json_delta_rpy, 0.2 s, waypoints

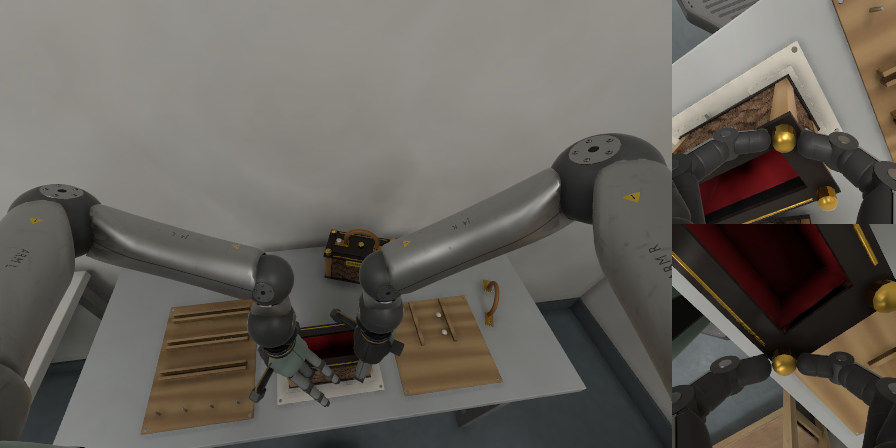R 371 -44 124, 0 0 -100, 93 -37 0, 17, tips 0 -18 129, 23 102 129, 0 17 130, -23 102 129. L 333 128 124, 0 0 -100, 38 93 0, 18, tips 0 19 129, 23 -102 129, 0 -17 130, -23 -102 129. Base. Camera 134 8 829, 66 6 -75, 9 -100 0

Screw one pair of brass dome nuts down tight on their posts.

{"right": {"position": {"x": 0.0, "y": 0.4, "z": 0.3}, "rotation": {"roll": 0.0, "pitch": 0.1, "yaw": -0.9}, "grip": 0.09, "thumb": {"thumb_x": 0.0, "thumb_y": 2.4, "thumb_z": 0.0}, "index": {"index_x": 0.0, "index_y": -0.6, "index_z": 0.3}, "middle": {"middle_x": 0.0, "middle_y": -2.6, "middle_z": -0.1}}, "left": {"position": {"x": -0.8, "y": -0.8, "z": -0.7}, "rotation": {"roll": 0.0, "pitch": 0.0, "yaw": -0.9}, "grip": 0.09, "thumb": {"thumb_x": 0.0, "thumb_y": -3.4, "thumb_z": 0.0}, "index": {"index_x": 0.0, "index_y": 0.4, "index_z": 0.2}, "middle": {"middle_x": 0.0, "middle_y": 2.5, "middle_z": -0.1}, "ring": {"ring_x": 0.0, "ring_y": 0.4, "ring_z": 0.7}}}
